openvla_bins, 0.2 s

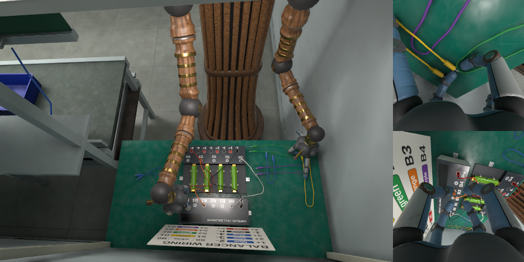R -75 344 1188, 22 36 91, 56 -81 19, 40, tips 0 -30 179, 30 0 179, 0 30 179, -30 0 179. L 632 139 1473, 10 44 89, -99 2 11, 20, tips 0 20 162, 146 0 158, 1 -20 162, -146 0 157. Base. Camera 1466, -10 -39 -92

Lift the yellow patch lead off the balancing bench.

128 128 128 128 128 128 51 128 128 128 128 128 128 128 128 128 128 128 128 128 128 128 128 128 128 28 128 128 128 128 128 128 127 127 129 128 128 128 128 128 128
